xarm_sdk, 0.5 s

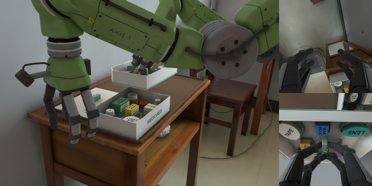R 486 -59 129, 44 -1 -90, 1 100 -1, 7, tips 19 -13 146, 18 10 145, -18 5 145, -18 -4 144. L 390 402 130, 0 0 -100, 94 -34 0, 64, tips 18 40 147, 18 -40 147, -18 -40 146, -18 40 146. Base. Camera 30 767 405, 45 -81 -37, -87 -49 2
right.set_servo_cartesian([486.0, -58.8, 129.1, -179.7, 26.1, 179.7])
right.set_gripper_position(48)
right.move_thumb(19.0, -12.8, 145.7)
right.move_index(18.4, 10.3, 145.5)
right.move_middle(-18.4, 5.4, 145.1)
right.move_ring(-18.4, -3.7, 144.5)
left.set_servo_cartesian([389.6, 401.9, 129.6, 180.0, 0.1, 70.3])
left.set_gripper_position(430)
left.move_thumb(18.4, 39.8, 146.7)
left.move_index(18.4, -40.0, 146.8)
left.move_middle(-18.4, -39.6, 146.1)
left.move_ring(-18.4, 39.8, 146.2)
base.move(0.0, 0.0, 0.0)

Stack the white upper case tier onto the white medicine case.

right.set_servo_cartesian([451.3, 53.5, 134.7, -180.0, 25.9, 179.8])
right.set_gripper_position(0)
right.move_thumb(18.8, 16.9, 127.9)
right.move_index(18.4, -29.7, 116.6)
right.move_middle(-18.4, -32.4, 115.3)
right.move_ring(-18.4, 32.1, 115.7)
left.set_servo_cartesian([389.4, 402.1, 129.6, 180.0, 0.2, 70.3])
left.move_thumb(18.4, 40.3, 146.7)
left.move_middle(-18.4, -39.9, 146.1)
left.move_ring(-18.4, 40.2, 146.2)
